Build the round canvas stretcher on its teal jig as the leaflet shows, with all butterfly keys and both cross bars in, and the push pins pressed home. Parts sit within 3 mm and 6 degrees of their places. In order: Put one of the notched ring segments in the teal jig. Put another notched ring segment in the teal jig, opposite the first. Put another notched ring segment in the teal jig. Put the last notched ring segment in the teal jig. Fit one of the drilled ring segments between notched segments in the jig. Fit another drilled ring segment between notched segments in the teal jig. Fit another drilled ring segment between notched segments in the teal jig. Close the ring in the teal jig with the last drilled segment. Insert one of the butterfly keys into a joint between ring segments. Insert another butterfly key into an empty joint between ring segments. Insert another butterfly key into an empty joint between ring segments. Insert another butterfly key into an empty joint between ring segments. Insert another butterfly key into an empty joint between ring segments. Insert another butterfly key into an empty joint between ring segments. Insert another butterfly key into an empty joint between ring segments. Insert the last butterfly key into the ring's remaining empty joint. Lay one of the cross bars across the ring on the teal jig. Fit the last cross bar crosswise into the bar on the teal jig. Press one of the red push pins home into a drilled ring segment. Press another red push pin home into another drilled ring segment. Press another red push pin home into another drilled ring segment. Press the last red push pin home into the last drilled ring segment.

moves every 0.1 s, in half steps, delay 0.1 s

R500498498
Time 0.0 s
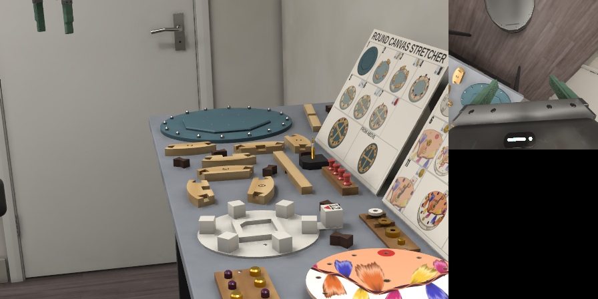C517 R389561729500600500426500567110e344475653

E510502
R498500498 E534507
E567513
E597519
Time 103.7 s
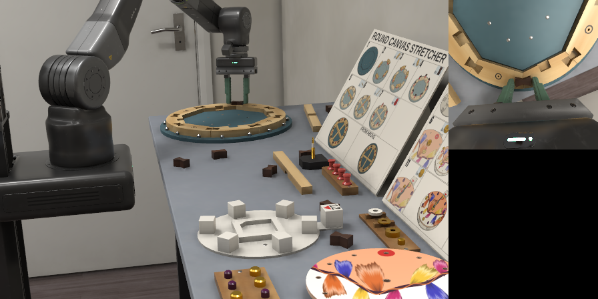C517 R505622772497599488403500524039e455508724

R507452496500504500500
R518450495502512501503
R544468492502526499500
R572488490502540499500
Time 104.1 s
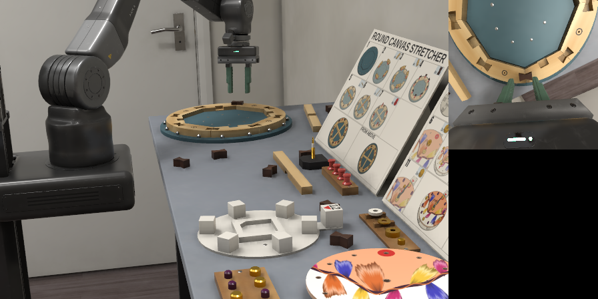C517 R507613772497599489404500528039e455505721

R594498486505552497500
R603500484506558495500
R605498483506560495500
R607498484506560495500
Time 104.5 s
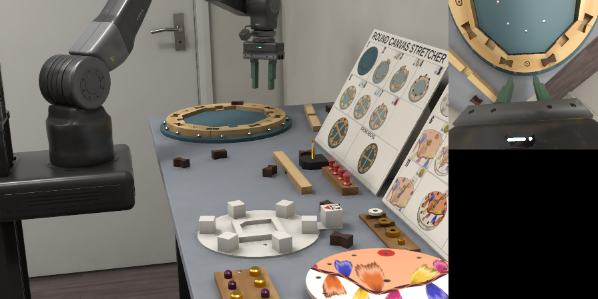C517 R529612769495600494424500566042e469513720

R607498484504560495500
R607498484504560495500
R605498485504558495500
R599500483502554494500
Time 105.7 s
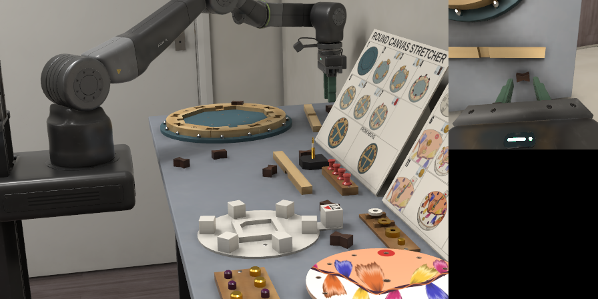C517 R570621763500600500492500600042e491540719

hold
R499506498500502500500
R499514498500504500500
R499520498
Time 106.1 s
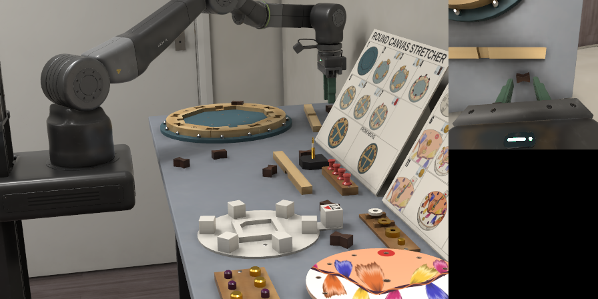C517 R570622763500600500493500600042e491540719

R497518497
R497512497
R499506498
hold
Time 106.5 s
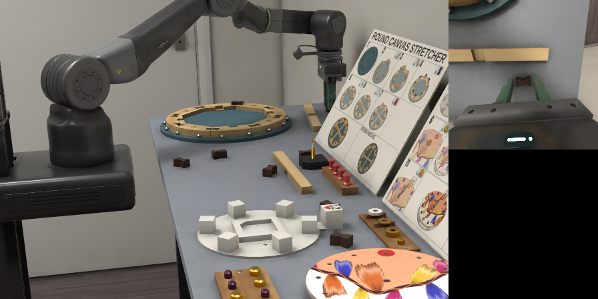C517 R570627763500600500494500600042e492542720

hold
R498498499501500498460
R498498499500500500460
R499498498500500500460
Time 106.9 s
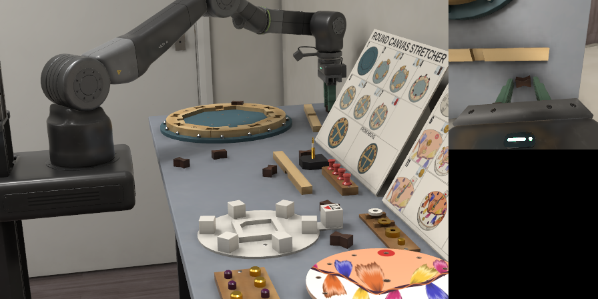C517 R570627763500600500494500600041e492542720

R499498498500500500468
hold
hold
hold
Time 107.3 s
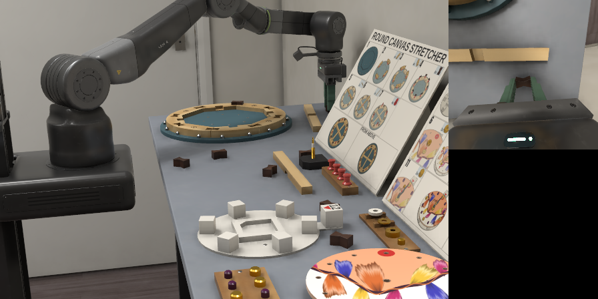C517 R570627763500600499494500600031e492542720

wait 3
R499480498
R499460498
R495432496
R487418494500496500500
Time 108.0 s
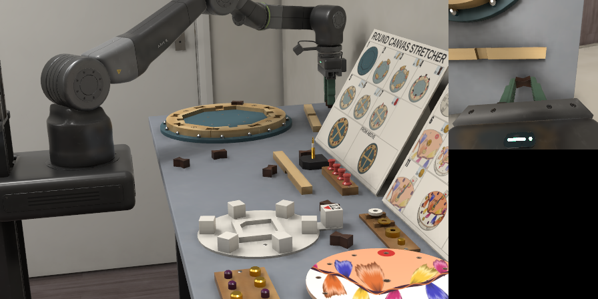C517 R569619763500600500494500600031e491539719

R467434492500490500500
R445464490500484500500
R423484486500476500500
R407494483500470500500
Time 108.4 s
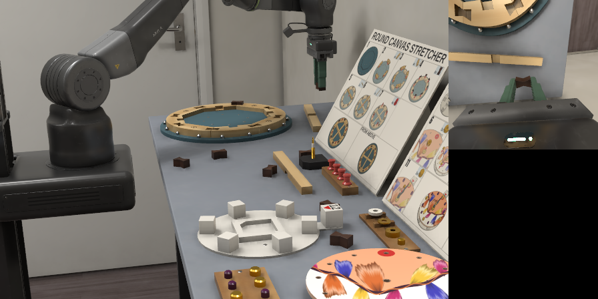C517 R561610762500600500484500599031e485527717

R401498481500468500500
R399498481499468502500
R404498480499470502500
R413500483500472500500
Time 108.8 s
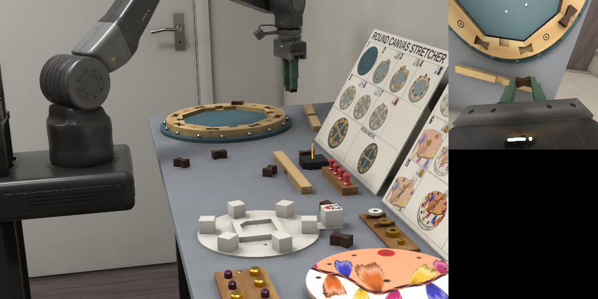C517 R537610758500600500458500591031e469507712

R435510487500480500500
R457520491499488502500
R478530496499494502500
R492532498
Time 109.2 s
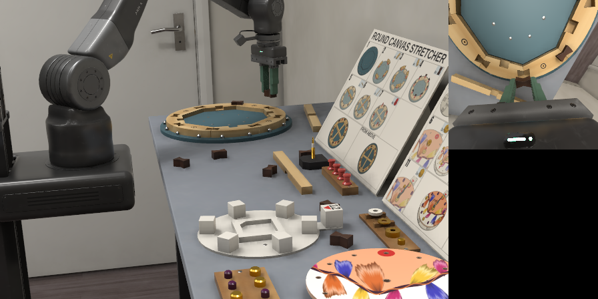C517 R527614756500600500448500586031e465503711

R499524498
R499512498
R499504498
hold
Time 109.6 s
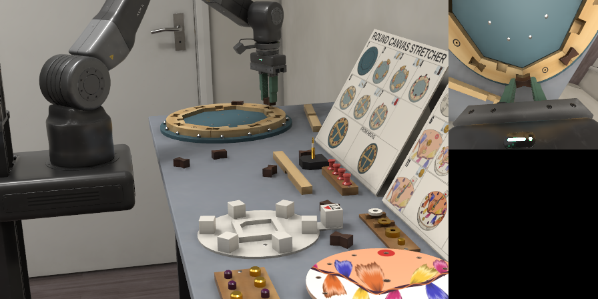C517 R527618756500600500448500586031e466505713

hold
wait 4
R495502496500498500500
R493506496
R495508496
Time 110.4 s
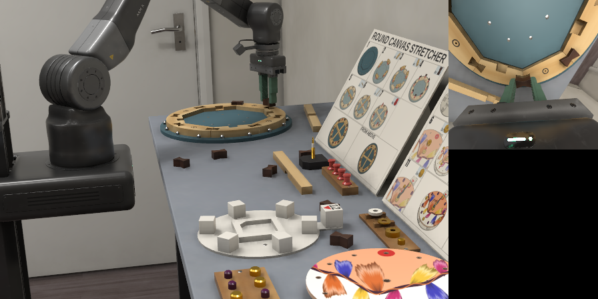C517 R526619756500600500448500585031e466505713

R499508498
R501508498
R499508498
R499506498
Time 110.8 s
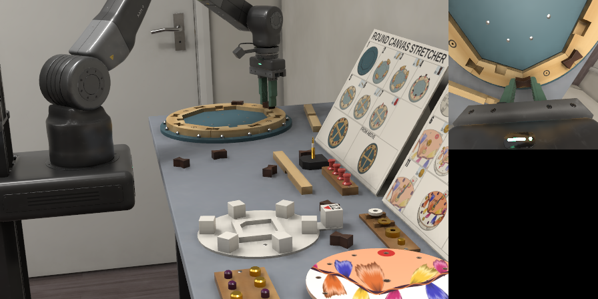C517 R526621756500600499448500585031e466506713

R499506498
hold
hold
hold
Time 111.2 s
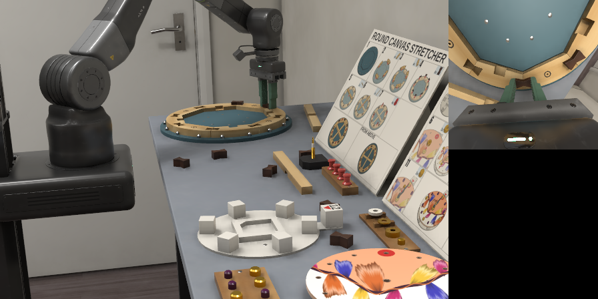C517 R526622756500600499448500585031e467506714

R499498498501500498510
R498498499501500498508
hold
hold
hold
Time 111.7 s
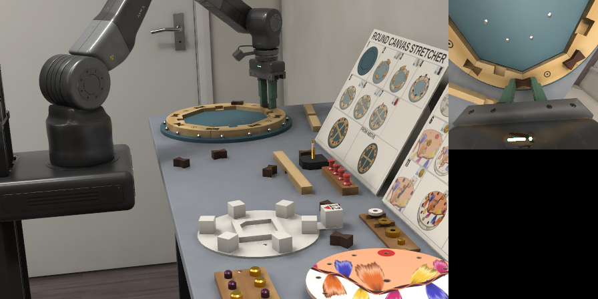C517 R526622756500600500448501585041e466506714

hold
hold
hold
R499482498
R497464495
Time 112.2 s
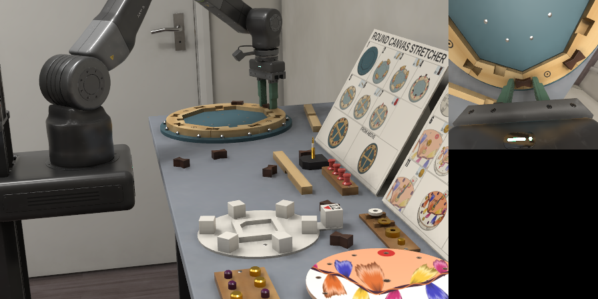C517 R526621756500600500448501585039e466505713

R498450487
R499446475502500501503
R501462448
R503482420499500502500
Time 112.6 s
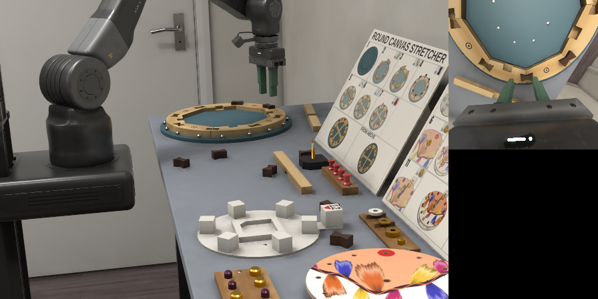C517 R526612752500600501448500585039e464501709

R504492401
R505494391500498500503
R506494387
R506494387
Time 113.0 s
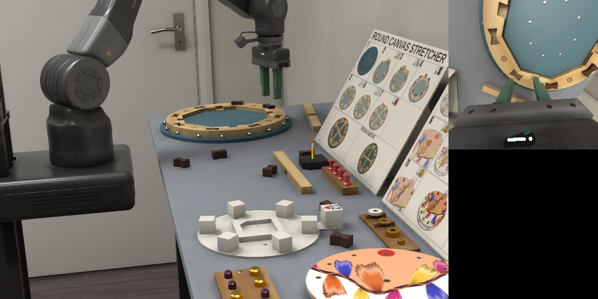C517 R528610727500600501447499585042e463493695

R506494389
R504492388
R504492388498498501500
R504494387
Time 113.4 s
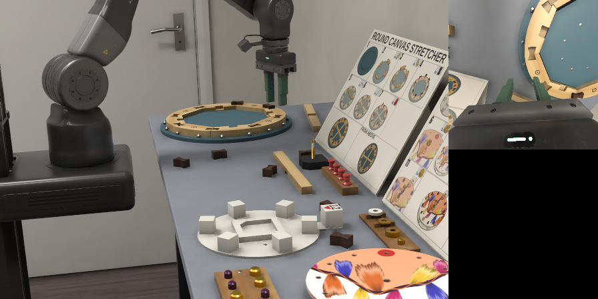C517 R529609705500600501447499585042e463489686

R506494389
R506492389
R506494389
R506496389498498499500
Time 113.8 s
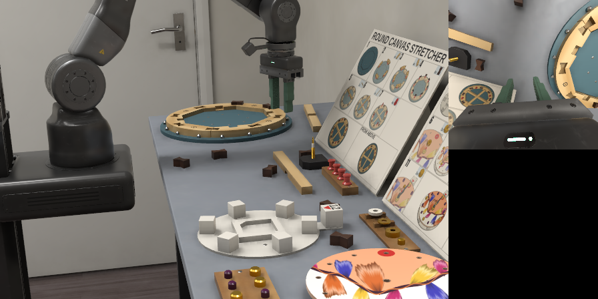C517 R531608677499600500446499584042e464486672

R506496389
R508496390
R508496390
R508498390
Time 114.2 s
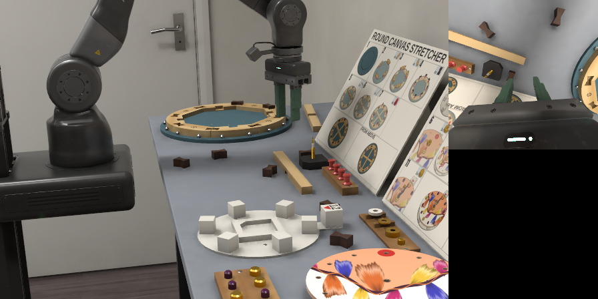C517 R532608656499600500445500584042e465486664

R508500390498498499500
R510500390
R510500390
R509502392500498500500
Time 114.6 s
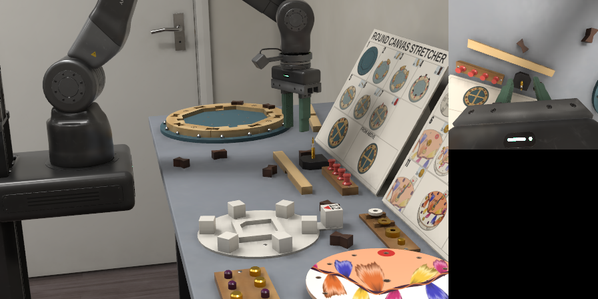C517 R535608628499600500444500583042e470488650

R511502393
R511504391
R510504390498498499500
R511504393
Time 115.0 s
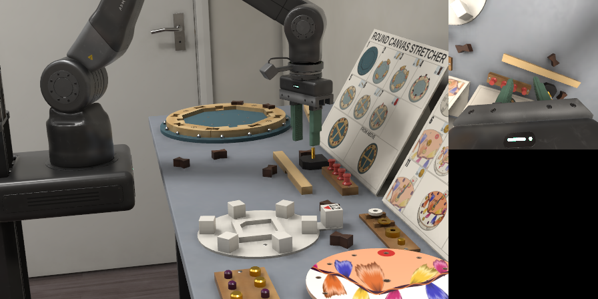C517 R538609603499600500443499582042e475492638

R511504393
R511504393
R510504395501498498500
R510506403
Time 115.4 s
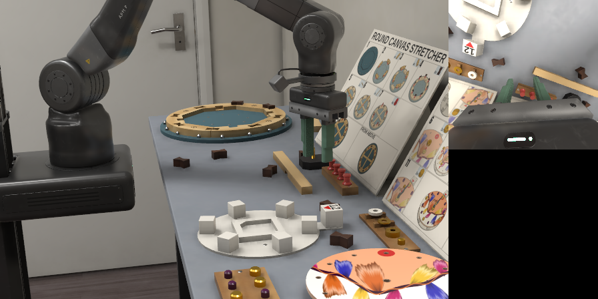C517 R541610579499600501442499582042e479499625

R508516423498498499500
R505526447
R504536472
R502544492
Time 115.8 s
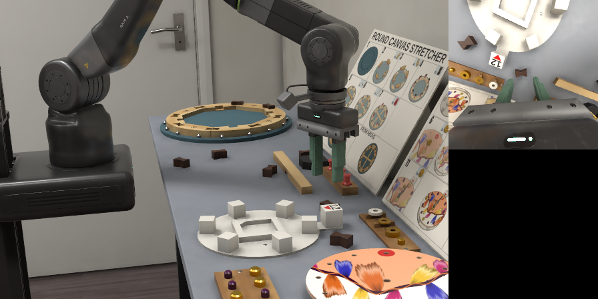C517 R542616566499600500441499581042e484507617

R499536502
R499520502
R499508502
hold
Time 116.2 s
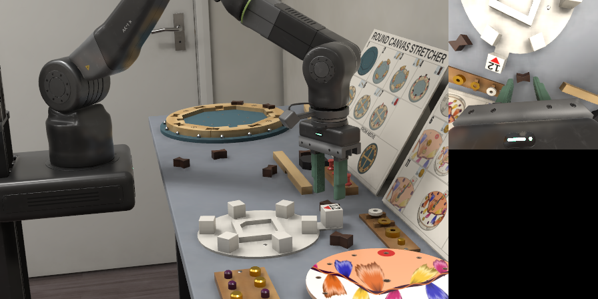C517 R543622566499600500442500581042e486510616

hold
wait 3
R497498503
hold
R497498503
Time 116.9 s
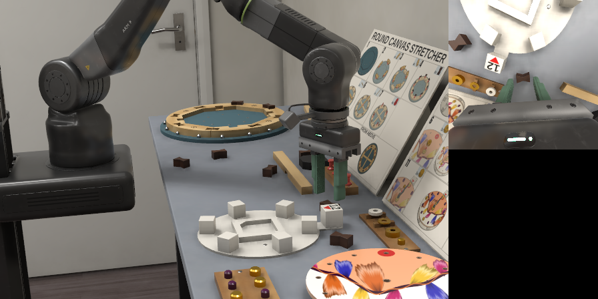C517 R543622566500600500442500581042e486509616

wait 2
R499504502
R499512502
R499518502
R498518501
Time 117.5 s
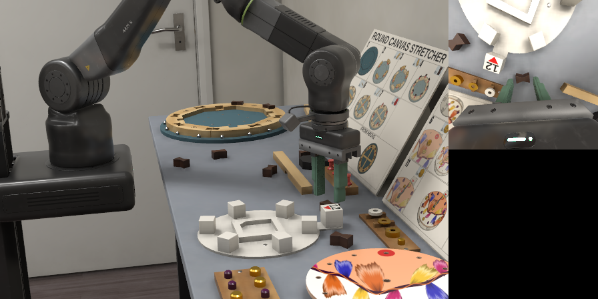C517 R543624567500600500442500581042e486510616

R498514501
R498508501
hold
hold
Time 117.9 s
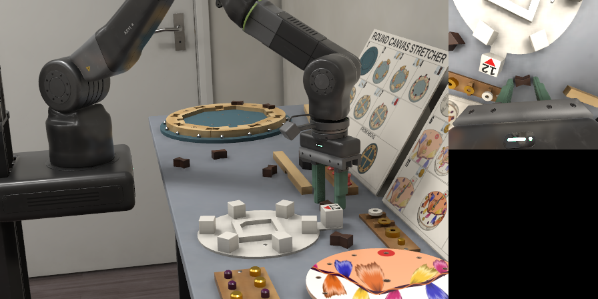C517 R543627567499600500442500581042e488512615

R498498501501500498460
R498498501501500498460
R498498501500500500460
hold
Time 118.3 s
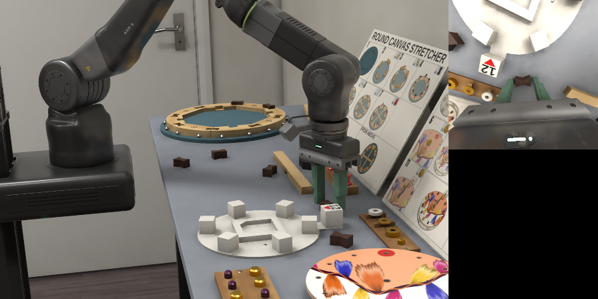C517 R543627567500600500442500581042e487512615

hold
R498498501500500500490
R498498501500500500490
R498498501500502500490
hold
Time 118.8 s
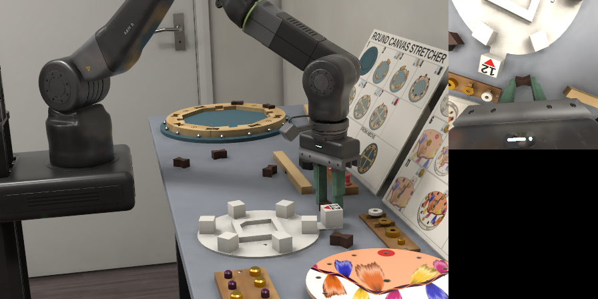C517 R543627567500600500442500581031e488512615

hold
hold
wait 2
R498476501
R498452501
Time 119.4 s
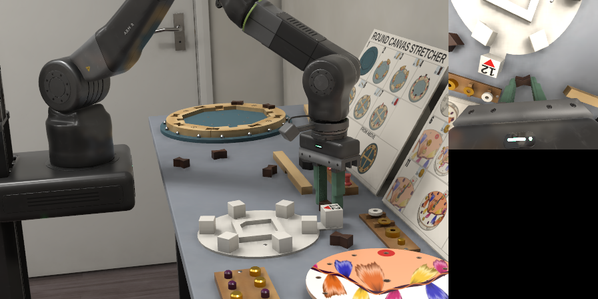C517 R543627567500600500442499582031e488512615

R494426507
R493414517498502501500
R489434543498508501500
R488468569499512502500
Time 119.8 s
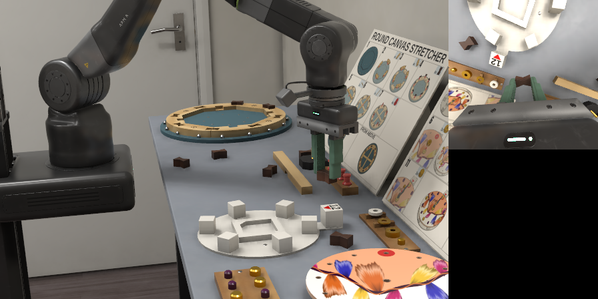C517 R542611569500600499444501583031e482504619

R485488592499514502500
R483494606499516502500
R484494610499518502500
R484494610501518502500
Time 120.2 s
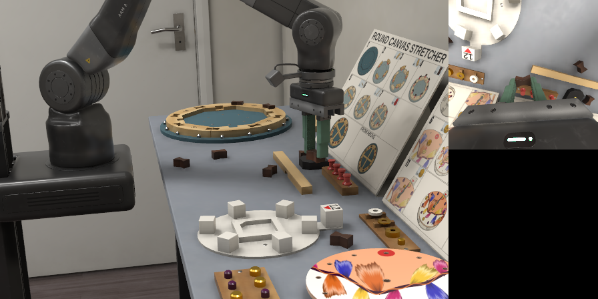C517 R539608590498600498454501589031e477496630

R484496610501518502500
R484496612500518500500
R485496613500516500500
R486494611501516502500
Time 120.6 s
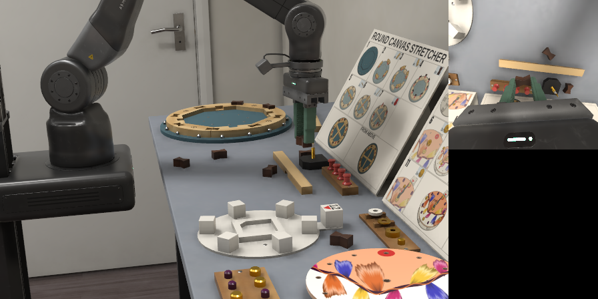C517 R536608617497600498468501595031e472489646

R486496611501518502500
R486498611500518500500
R488496611500516500500
R489496609502516501500
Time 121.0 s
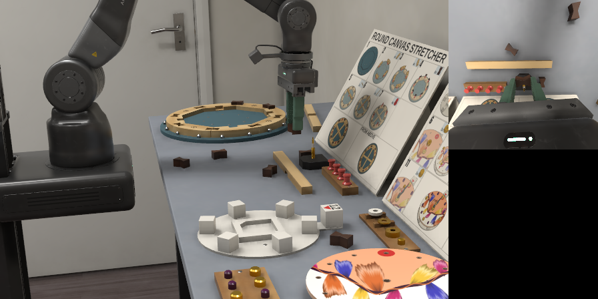C517 R533607642496600498481501598031e468487657

R490500610502516501500
R490500610502516499500
R492500610501516498500
R492500610501516498500
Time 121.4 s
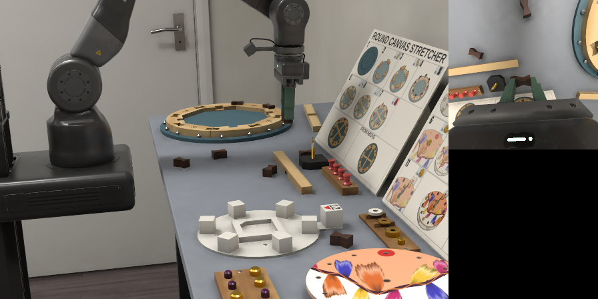C517 R531607667496600499493501600031e465486668

R494500611502516499500
R495500609502516499500
R495502609501516498500
R495502609501516498500
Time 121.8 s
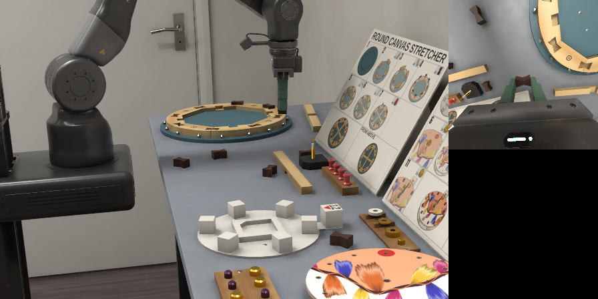C517 R531608688497600499504501600031e464487675

R497502610502516499500
R495502609502516499500
R495502607501514498500
R498502599501514498500
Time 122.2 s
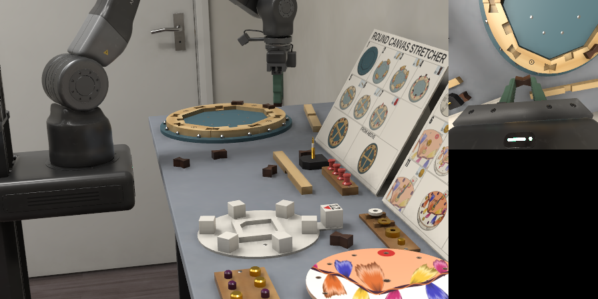C517 R530609713498600500517501599031e464490687

R498512579501512498500
R499520554501508498500
R500530527
R502536509502500499500
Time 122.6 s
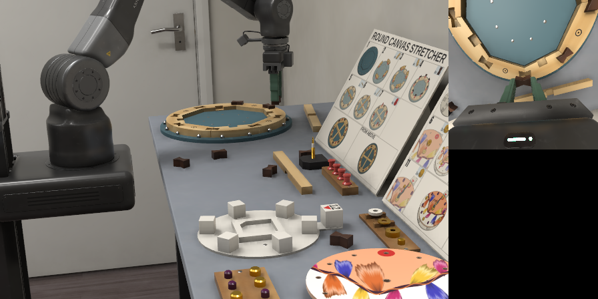C517 R530613729499600499524501597031e466496698

R502530499
R501518496501500498500
hold
hold
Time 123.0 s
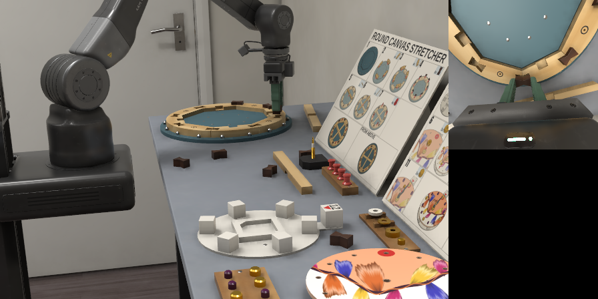C517 R531618729500600500524500597031e468498699

R499498498
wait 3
R499498496
hold
hold
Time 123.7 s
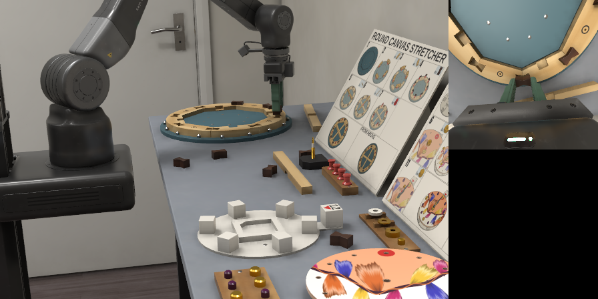C517 R531618729500600500524500597031e468498699

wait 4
R497504497
R497508497
R499510498
R499508498
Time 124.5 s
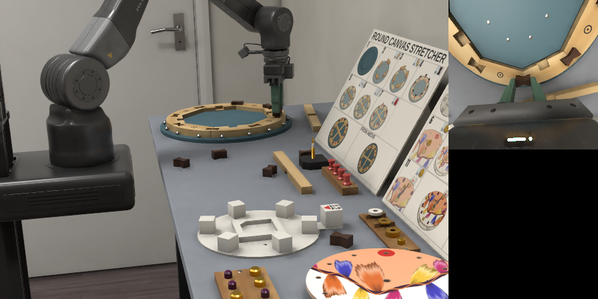C517 R531620729500600500524500597031e469498700

R499508498
R498508499
R498508499
R499506498
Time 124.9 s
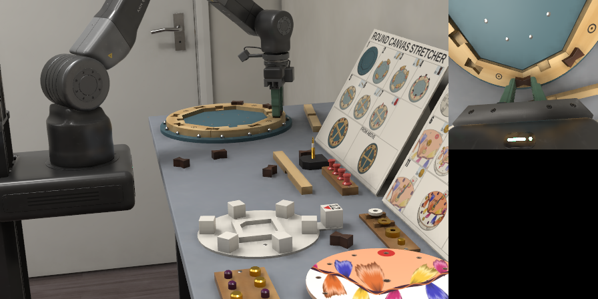C517 R531622729500600500524500597031e470499700

R499502498
hold
hold
R499500498500500500510
R499500498500500500508
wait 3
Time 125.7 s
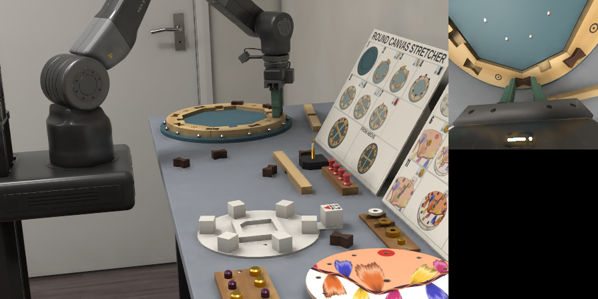C517 R531622729500600500524500597037e470500701

hold
hold
hold
R498482499
R499464498
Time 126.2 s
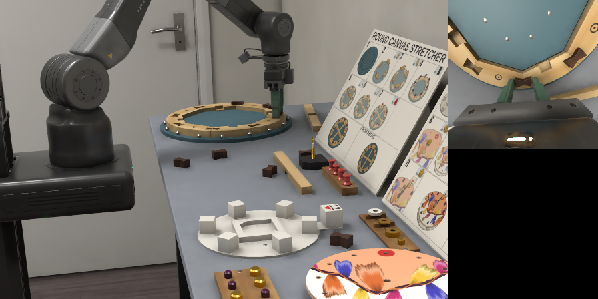C517 R531622729500600500524500597039e470500701

R497452489500502500500
R497450476500502500503
R493466448500502500500
R490488422500504500500
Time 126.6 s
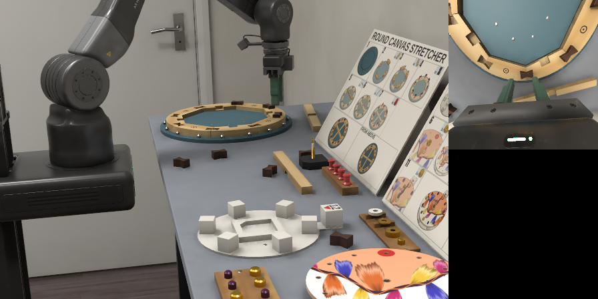C517 R530613726500600500525500597039e466495696

R488498400500506500500
R486500392500506500500
R485498389500506500500
R485498389500508500500
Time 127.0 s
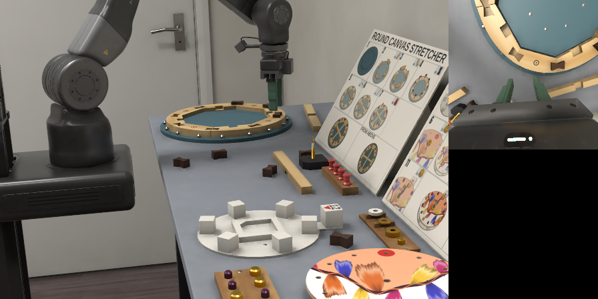C517 R528612704500600500529500596042e464490686

R487498390500508500500
R487498388498506499500
R485500387498506499500
R485498389498506499500
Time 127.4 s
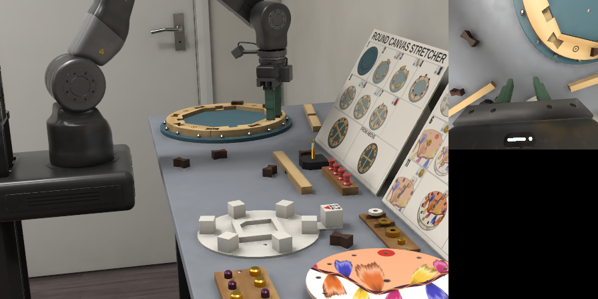C517 R525612676500600501535499594042e462485671

R487498390498506499500
R487498390500506500500
R484500391499506502500
R486500392498506501500
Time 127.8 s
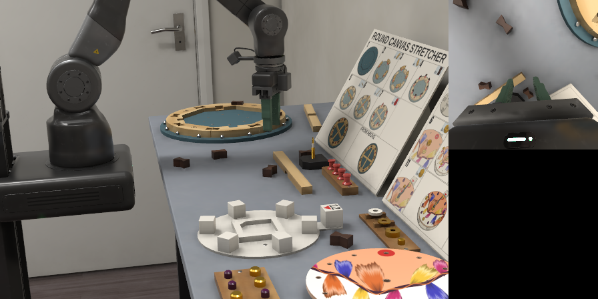C517 R522612654500600501539499592042e462484663

R486498392498506499500
R486500398498506499500
R489510417498506499500
R494520444
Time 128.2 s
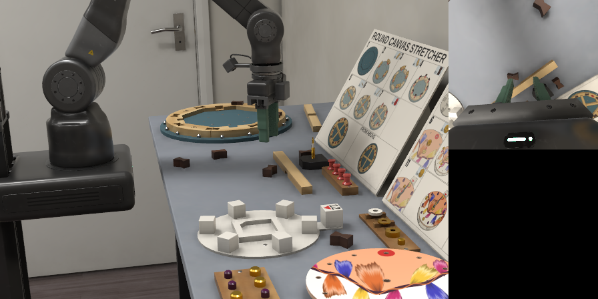C517 R519612632500600501543499590042e462483653

R496532472
R498540491
R499534498
R498520499
